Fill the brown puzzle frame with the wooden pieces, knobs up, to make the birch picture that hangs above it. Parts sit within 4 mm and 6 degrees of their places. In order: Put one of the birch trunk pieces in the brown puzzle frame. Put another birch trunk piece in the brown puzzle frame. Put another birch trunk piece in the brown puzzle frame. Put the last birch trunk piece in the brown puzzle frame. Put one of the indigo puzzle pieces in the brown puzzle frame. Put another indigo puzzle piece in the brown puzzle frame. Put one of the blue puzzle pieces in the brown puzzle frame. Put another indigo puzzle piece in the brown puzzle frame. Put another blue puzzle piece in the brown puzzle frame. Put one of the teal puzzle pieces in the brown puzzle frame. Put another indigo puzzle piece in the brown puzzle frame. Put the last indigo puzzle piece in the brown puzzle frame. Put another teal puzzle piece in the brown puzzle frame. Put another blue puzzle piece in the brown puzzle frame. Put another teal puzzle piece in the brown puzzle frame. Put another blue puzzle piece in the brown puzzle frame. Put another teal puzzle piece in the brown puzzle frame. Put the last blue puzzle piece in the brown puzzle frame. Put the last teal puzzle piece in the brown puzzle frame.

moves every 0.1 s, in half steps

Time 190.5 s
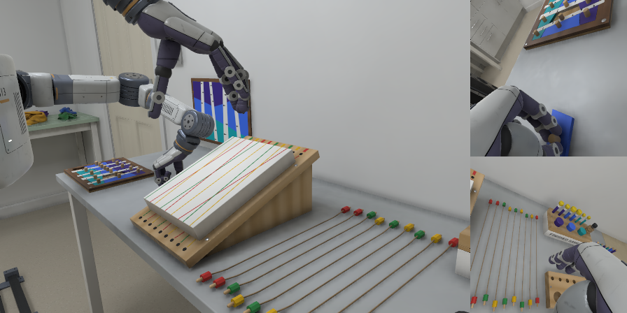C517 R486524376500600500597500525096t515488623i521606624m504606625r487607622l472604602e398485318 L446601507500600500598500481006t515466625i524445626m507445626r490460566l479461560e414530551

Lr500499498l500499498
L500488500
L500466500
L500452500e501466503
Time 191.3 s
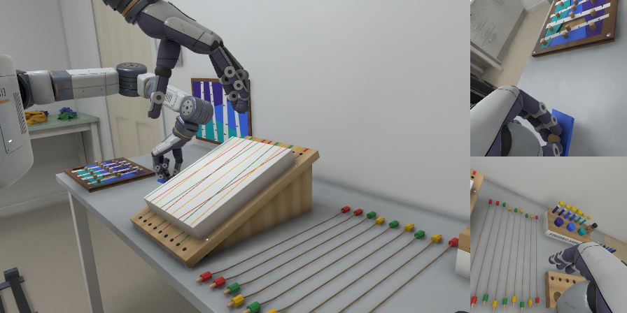C517 R486524376500600500597500525096t515488623i521606624m504606625r487607622l472604602e398485318 L446591507500600500598500481006t515466624i524445625m507445626r490459564l478460558e414522551

hold
hold
L486500510500490500500
L467500526500476500500
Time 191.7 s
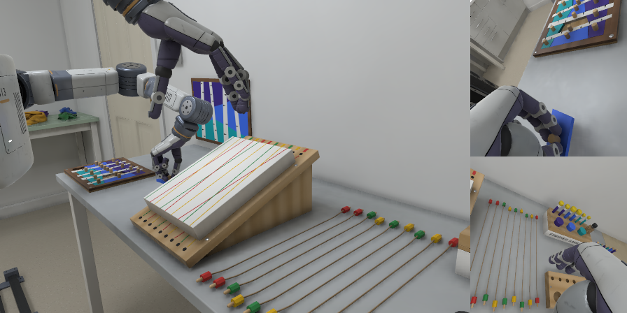C517 R486524376500600500597500525096t515488623i521606624m504606625r487607622l472604602e398485318 L444591508500600500599500485006t515466624i524445625m507445626r490459564l478460558e413522552

L436500553500454500500
Re500500500 L409500573498434499500e391496601
L395500585498424499500e361494607
L392498586498422499500e341496597
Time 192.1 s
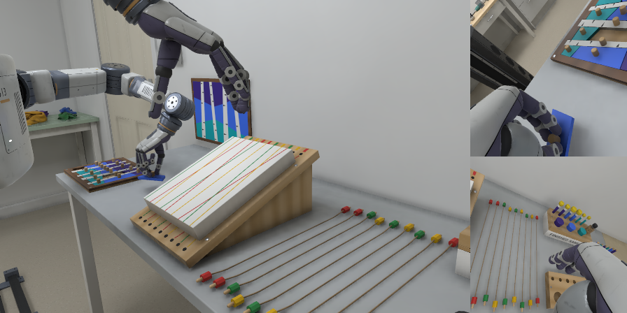C517 R486524376500600500597500525096t515488623i521606624m504606625r487607622l472604602e398485318 L427591523501600500596499529006t515466624i524445625m507445626r490459564l478460558e394521570

L393500584500422500500e328502582
L393500584500422500500
L393500584500422500500
L393500584498422499500
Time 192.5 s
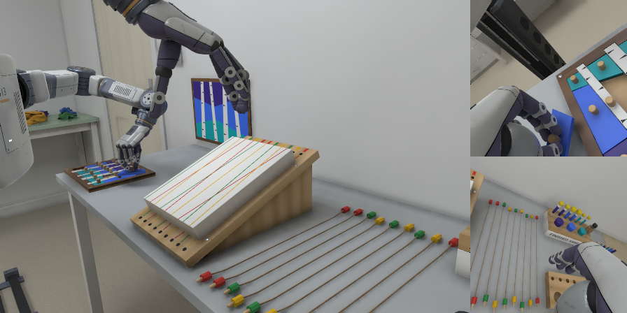C517 R486524376500600500597500525096t515488623i521606624m504606625r487607622l472604602e398485318 L406591539502600500567499574006t515466624i524445625m507445626r490459564l478460558e358522584

L393500584500422500500
L398500580499426502500
L419506564499442502500
L446510542500462500500
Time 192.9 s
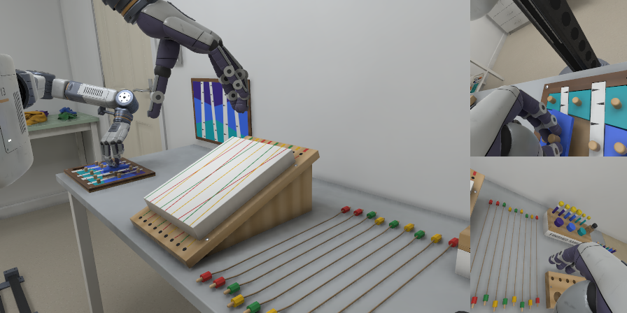C517 R485524376500600500597500525096t515488623i521606624m504606625r487607622l472604602e398485318 L388592554501600500528500596006t515466624i524445625m507445626r490459564l478460558e322524581

L475508521502482501500e457510482
L493504508e485510495
Le500506500
L500500500500500500500
